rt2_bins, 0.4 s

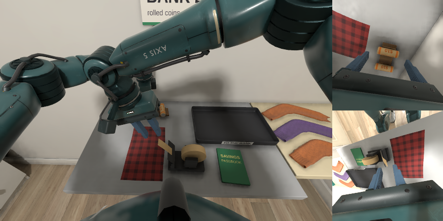R 356 54 947, -1 -35 -94, 1 94 -35, 30. L 594 106 855, -1 -2 -100, 99 15 -1, 100. Base. Camera 112 3 1265, 72 3 -69, 4 -100 0

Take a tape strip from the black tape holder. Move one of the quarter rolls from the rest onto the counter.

0 128 125 125 128 128 128 186 128 128 125 128 128 128 23 128 128 128
